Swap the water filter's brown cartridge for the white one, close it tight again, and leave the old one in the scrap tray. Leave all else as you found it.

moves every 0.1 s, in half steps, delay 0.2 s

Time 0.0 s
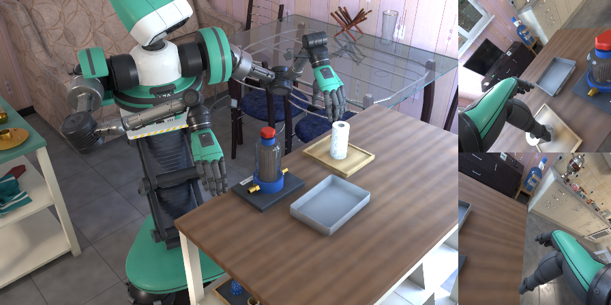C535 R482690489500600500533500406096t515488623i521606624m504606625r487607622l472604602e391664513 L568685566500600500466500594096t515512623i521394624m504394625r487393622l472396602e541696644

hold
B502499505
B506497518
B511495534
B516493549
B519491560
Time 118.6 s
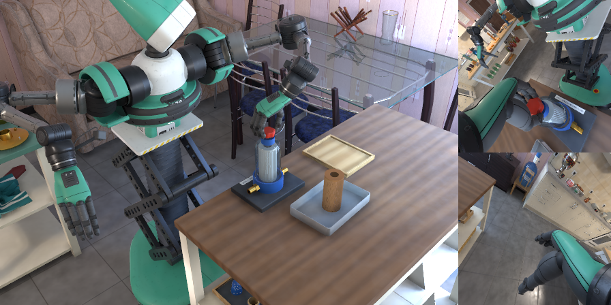C535 R404690453501600500544500410096t515488623i521606624m504606625r487607622l472604602e326643528 L522686539500600499600500497035t515476624i522428625m504425626r487432622l472430609e550640615

L502500496503606499500e475492416
L501498498503572499500t500473491i499515496
L500498500503532499500
Lt495475492i500514496m502512497
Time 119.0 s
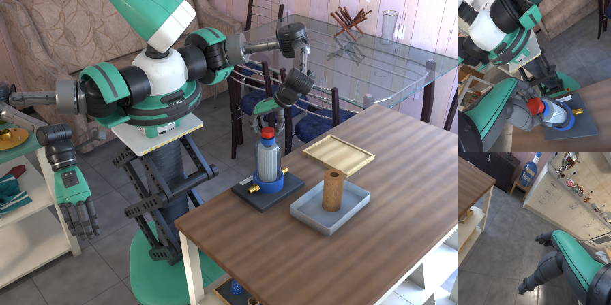C535 R404690453501600500544500410096t515488623i521606624m504606625r487607622l472604602e326643528 L522686539500600499575500434035t517476624i521429625m503426625r487432622l472430609e546639602

hold
Lt494476492m501511497
Li499512497
L497498501
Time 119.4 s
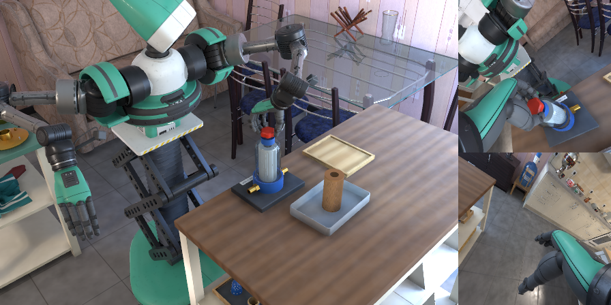C535 R404690453501600500544500410096t515488623i521606624m504606625r487607622l472604602e326643528 L523686539500600500565500424034t518476624i521430625m504426626r487432622l472430609e545639599

L496498500
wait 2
L496498500500508500500t494475492
L496498498500516500500
L496498498500530500500
L496498498500542500500t492475492e486478479
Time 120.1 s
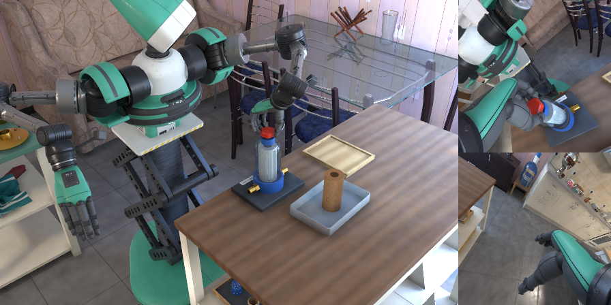C535 R404690453501600500544500410096t515488623i521606624m504606625r487607622l472604602e326643528 L523686539500600500563500422034t518476624i521429625m504426626r487432622l472430609e545639598

Re498506499 L496498496500550500500e474456480
L495498497500554500500e474452480
L493498496500550500500t490477492e477462484
L493498496500542500500e480470486
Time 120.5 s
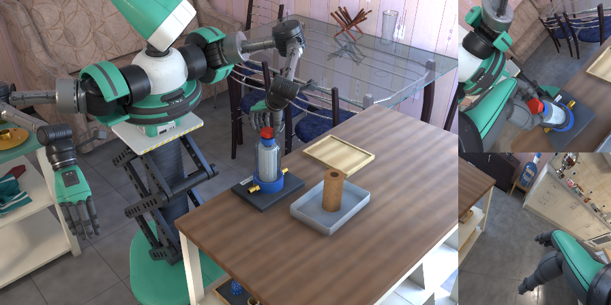C535 R404690453500600500544500410096t515488623i521606624m504606625r487607622l472604602e326644528 L523686538500600500533500406033t520476624i520430625m503427625r487432622l472430609e541632594

L494498499500526500500t488477492i500512497e488480494
Lt487476492m502511496
Lt487475491i500513497m503512496
hold
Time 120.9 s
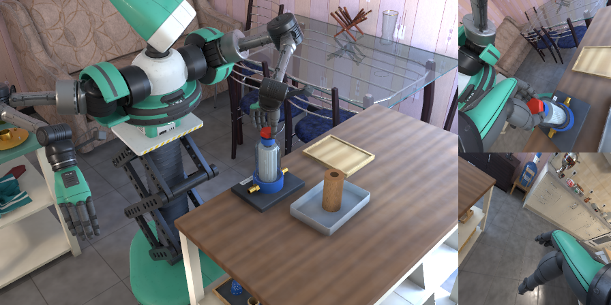C535 R404690453501600500544500410096t515488623i521606624m504606625r487607622l472604602e326644528 L523686538500600500515500401033t519475624i521430625m503426626r487432622l472430609e539628592

Lt495482495i500510498m501509497
L494498499500502500500t496493498i500503499m500503499
L494496499500500500500t500501500i500499500m499500500r500499500l500499500
L496494500i499498500m499499500r500498500l500498500
L496490500499504502500t499502500i499498500m500498500r500497500l500497500
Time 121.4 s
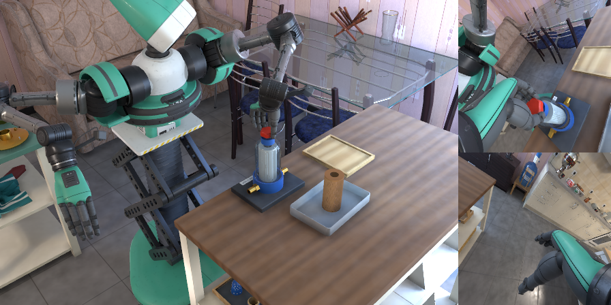C535 R404690453501600500544500410096t515488623i521606624m504606625r487607622l472604602e326644528 L523686538500600500515500401034t520476624i522429625m503426626r487432622l472430609e539628592

L496472500t499502500i499498500m500498500r500497500l500497500e486470502
L496452503t498506500i500495500m500495500r500493500l500493500e475448505
L492442512500498500500t497512500i500488500m500490500r500487500l501489500e474444516
L487444525500492500500t497516500i500484500m501486499r500482500l501486500e480450526
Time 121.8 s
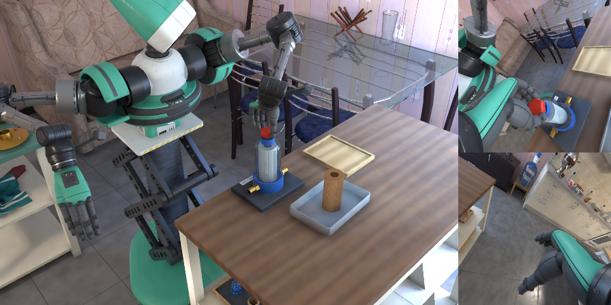C535 R404690453501600500544500410096t515488623i521606624m504606625r487607622l472604602e326644528 L522684538499600500514500401039t520479624i521426625m503424626r487429622l472427609e537626592

L478452547500482500500t497518500i500482500m501483499r500481500l501486498e494460546
L468458567500472500500t498518500i500483500m501483500r500483499l500486496e505468565
L462462579500468500500t499516499i500486499m500485500r500485499l500488495e510478577
L459462580502468501500m500492500e509484581
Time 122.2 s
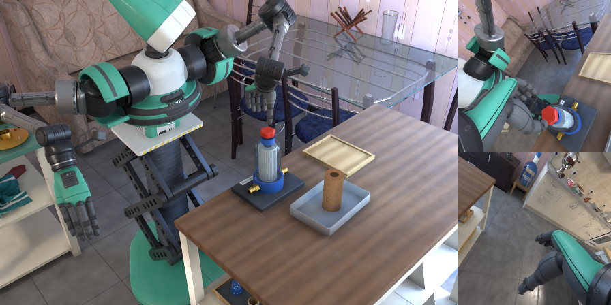C535 R404690453501600500544500410096t515488623i521606624m504606625r487607622l472604602e326644528 L519672543500600500520500402071t517495624i521410625m504409625r487411622l473412609e534615599

L467468566502472501500l500496498
L476478548502478501500
L486490527502488501500
L495496509
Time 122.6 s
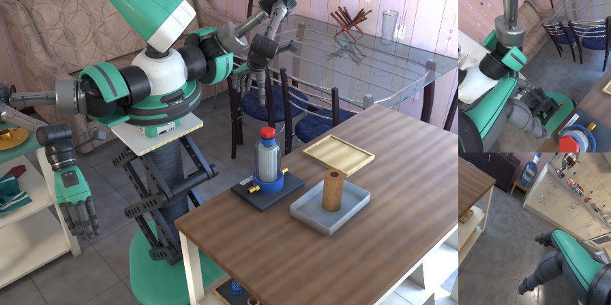C535 R404690453501600500544500410096t515488623i521606624m504606625r487607622l472604602e326644528 L511664560500600499543499410096t515511623i521396624m504395625r487396621l473400604e535611617

hold
hold
hold
hold
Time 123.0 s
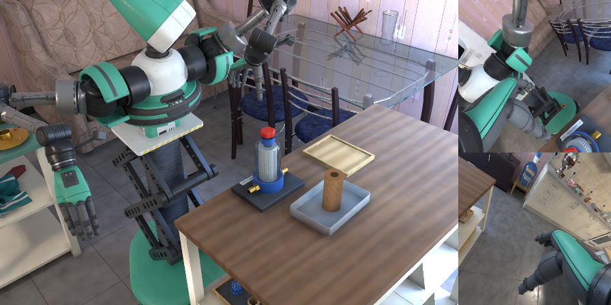C535 R404690453501600500544500410096t515488623i521606624m504606625r487607622l472604602e326644528 L510663562500600500546500411096t515511623i521396624m504395625r487396621l473400604e536611618

L502500501
hold
hold
hold
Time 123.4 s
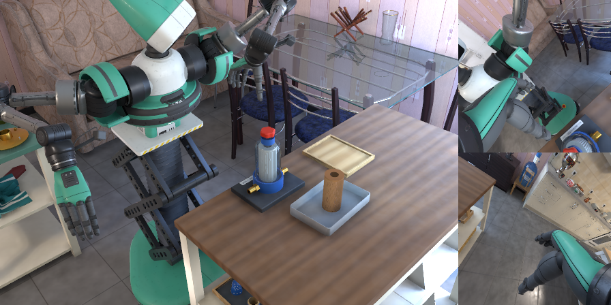C535 R404690453501600500544500410096t515488623i521606624m504606625r487607622l472604602e326644528 L510663562500600500546500411096t515511623i521396624m504395625r487396621l473400604e536611618

L500500500
hold
hold
hold
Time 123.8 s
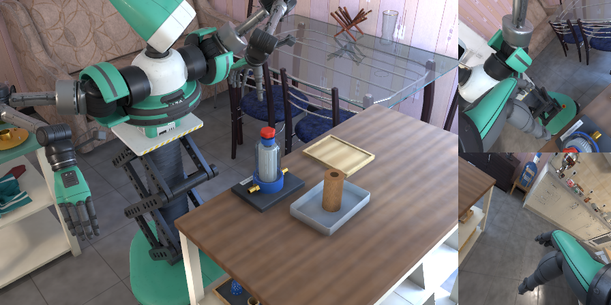C535 R404690453501600500544500410096t515488623i521606624m504606625r487607622l472604602e326644528 L510663562500600500546500411096t515511623i521396624m504395625r487396621l473400604e536611618

done
